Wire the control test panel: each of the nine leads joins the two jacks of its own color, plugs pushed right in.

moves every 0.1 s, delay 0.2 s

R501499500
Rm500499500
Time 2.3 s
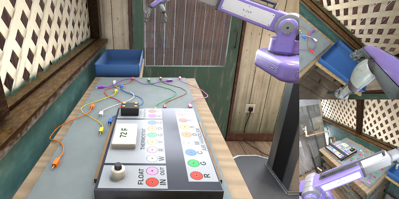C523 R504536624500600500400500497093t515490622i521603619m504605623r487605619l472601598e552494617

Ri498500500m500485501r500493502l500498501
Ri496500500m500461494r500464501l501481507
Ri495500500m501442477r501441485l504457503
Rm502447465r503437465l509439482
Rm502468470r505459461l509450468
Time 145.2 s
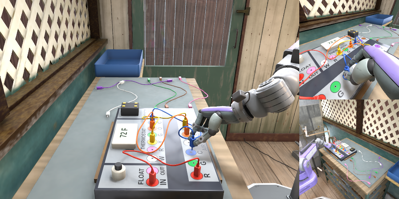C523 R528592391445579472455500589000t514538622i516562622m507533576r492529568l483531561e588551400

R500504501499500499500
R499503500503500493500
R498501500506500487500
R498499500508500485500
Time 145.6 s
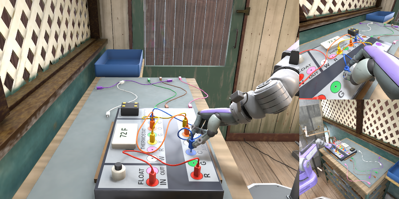C523 R528594392445578469455503589000t514538622i516562622m507533576r492529568l483531561e588552402

R498499500508500484500i500495499
R498500499508500483500
R497499499508500483500t500507498i500494499r500500499
R497499499508500484500t501508497i501493498m500500499r500500498l501500500
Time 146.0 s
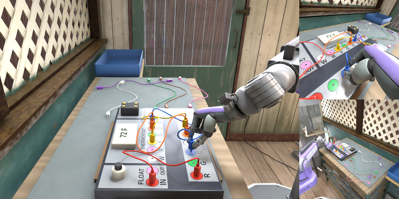C523 R527595392465591479455503589000t515538622i516562622m507533576r492529568l483531561e577546395

R498500499508500485500t500509497i501492498m500500497r500500497l501500498
R499500500505500490500t501510496i502490498m500500496r500500496
Rt501511496i502489498r500500496l501500498
Ri502488497m500499497l501500498
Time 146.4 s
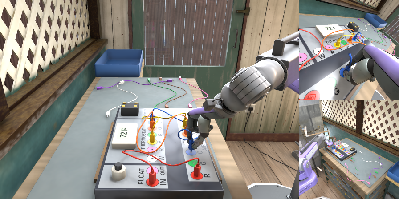C523 R527595391485598490456503590000t515539622i516562622m507533575r492529568l483530560e569544391

Rt501511496r500500497
Ri501490498
R500500500500498500500t502516493i502485495r499500499l501501501
R500501500501494501500t504525488i504474491m500500501
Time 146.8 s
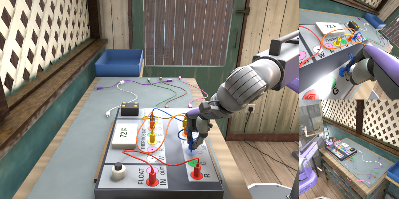C523 R527595391488599491456503590000t515539622i516562622m507532571r492529564l483530557e567543390

R501503501502490502500t506534480i507464484
R502505501502488502500t507538476i508460480m500501500l501500500
R501507500502488501500t508540473i509459478m500500499
R501507500502488501500r500500498
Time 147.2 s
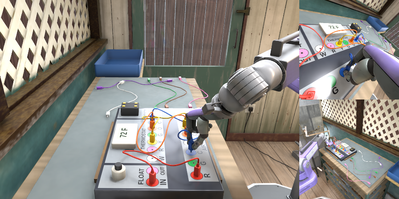C523 R527596391487599492449501586000t514539622i516561622m507532571r492529564l483531558e569544391

R501507501501488501500i509459477
R501508501500488500500
R500508501500488500500
R500506501499488500500t508537475i509457477
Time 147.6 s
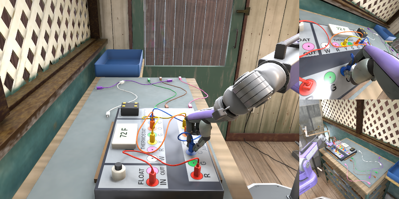C523 R527598391487599492434497576000t514541621i516561622m507532570r492529564l483531557e573547394

R500507501499489499500
hold
R500506500500498500500t506538474i509456476
hold
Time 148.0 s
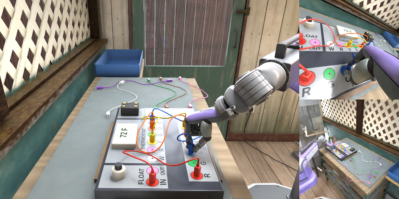C523 R528598391489599490423497563000t516542621i516563622m507532570r492529564l483531557e575548399

hold
R499504500t506536477i509459479m500500499
R499502500t504530483i506466485l501500500
R499499501t503525487i505471489
R499498501t503523489i505474491
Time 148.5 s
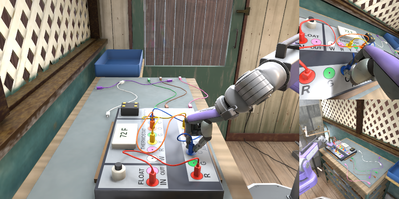C523 R528598391488599490422497562000t516542621i516562622m507532570r492529564l483531557e576548399

R499498500t502521490i503477492
Rt502519491i503479493
Rt502518492i503480494
Rt502517493i503481495
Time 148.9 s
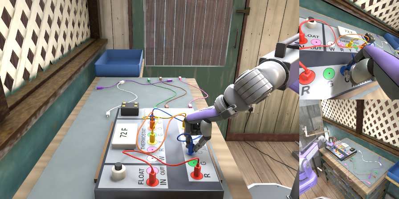C523 R527598391489599490422497562000t515540621i516562622m507532570r492529564l483531557e575547399

Ri503482495l500500501
Rt501510496i502487497m500500503r499500503l500500502
R500500501t501499498i501496499m500502510r499501509l500500505
Rt500491500i500503500m500501513l501500510
Rt500489500i500504500m499503513l500502511
R500499500t499489501m499501506r500502507l500502509
Rt500495501i499502501m500501503r500501503
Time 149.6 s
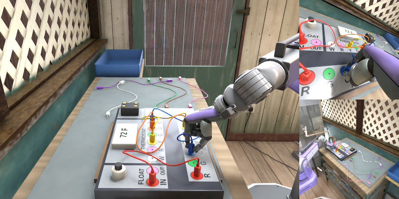C523 R527598392489599490422497562000t515535621i516564622m507533580r491530572l483530563e575547399

R500498501t500499500m500501502r500501503l500501502
R501493502t500501500l500501502
R501486502i500499500r500500501
R502476503t500501500m500501501
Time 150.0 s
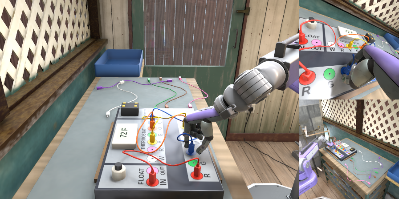C523 R527598391489599490421497562008t515528622i515567623m506535585r491531577l482532569e575547399

R502467504
R498464509498498500500
R492465515497496501500t500499500i500502500
R484473523496495502500
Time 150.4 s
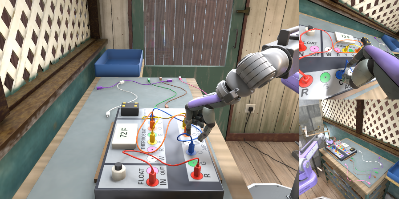C523 R528587392489599489421498562007t515529622i515566623m506536586r491531578l481533570e576539400

R477484530494493502500
R470494536493491503500
R467499539492490504500
R466502539492490505500
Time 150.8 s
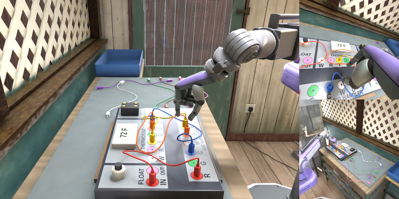C523 R519577403488598481416500554009t515528622i515568623m506536587r491531578l481533570e572530412

R467503539493490505500
R467503539493490504500
R468503538492490504500
R468503538492491504500
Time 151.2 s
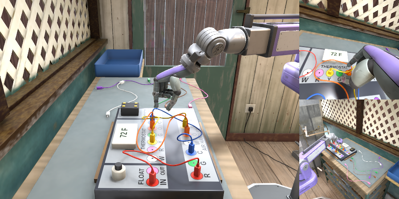C523 R505578418487594469409501541009t515528622i515568623m506536587r491531578l481533571e563532433

R467503539492491503500
R467504539492491503500
R468505539492490503500
R468506538492490502500
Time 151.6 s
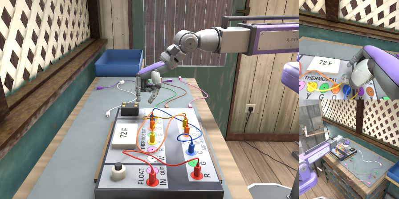C523 R490579434489589456404501527009t515528622i515568623m506536587r491531578l481533571e550535454

R468506538492491502500
R468507538492491502500
R469509538492490501500
R470513536492491501500
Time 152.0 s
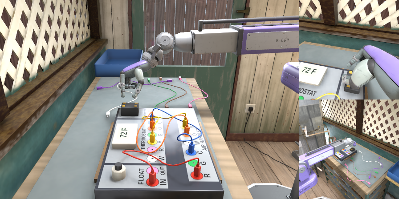C523 R476582449493583444401500513009t515528622i515568623m506536587r491531578l481533571e535540475

R472518534493492501500
R476524529494493501500
R482528522495494500500
R488528515497496500500
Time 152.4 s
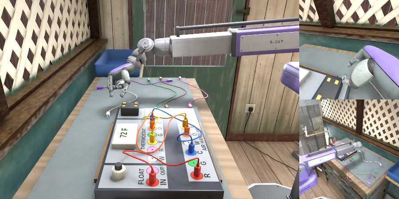C523 R463589464501576435400500499009t515528622i515568623m506536587r491531578l481533571e518549495

R494524508498498500500
R498516504
R500509502
R501503501
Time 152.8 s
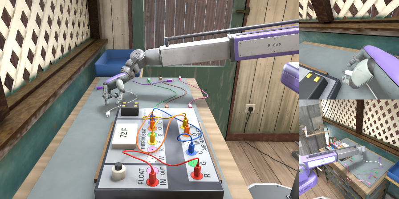C523 R459600469504573432400500494009t515528622i515568623m506536587r491531578l481533571e509561504

R501500500
hold
hold
hold
hold
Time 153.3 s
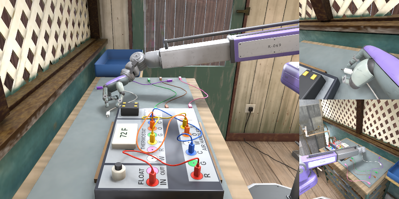C523 R458602469504573432400500494009t515528622i515568623m506536587r491531578l481533571e509563504

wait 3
R500500500
R498503499
R495506499
R493509499499501500500
R494510500
R496510500t500502500
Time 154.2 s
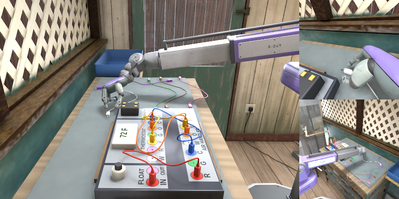C523 R457604469504573432400500494009t515528622i515568623m506536587r491531578l481533571e507565504

R498508500t500505500i500497500
R499506500
R501504500t500505500i500497500
R501503501t500504500i500497500
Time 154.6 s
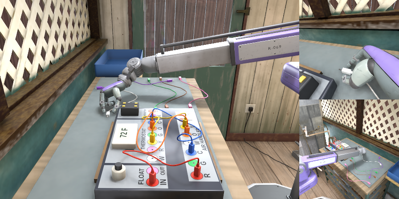C523 R455608469504572431400500495007t515530622i515567623m506536587r491531578l481533571e505569504

Rt500504500i501496499
Rt500504500i501495499
Rt499505500
Rt499506500i499503501
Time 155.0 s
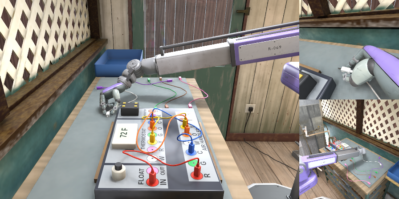C523 R455610469504572431400500495001t516534622i516563622m506536587r491531578l481533571e505570504

Rt499504498i499505501
Rt500508497i500499500m500499498r500499497l501499498
Rt500514494i501490498m500498496r500499496l502499496
R501499500i502488497m500498496r500499496
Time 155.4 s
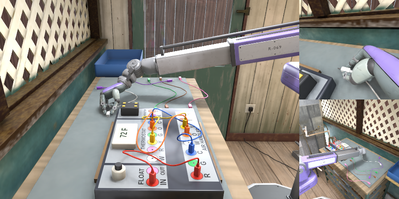C523 R455610469504572431400500495000t516537623i515564622m506536587r491531578l481533571e505570504

Rt500509497i501493498m500498496r500499496l502500496
Rt499505499i500497500m500498496r500499496l501499496
Rm500498496r500499496l501499496
R501498500m500499496r500499496
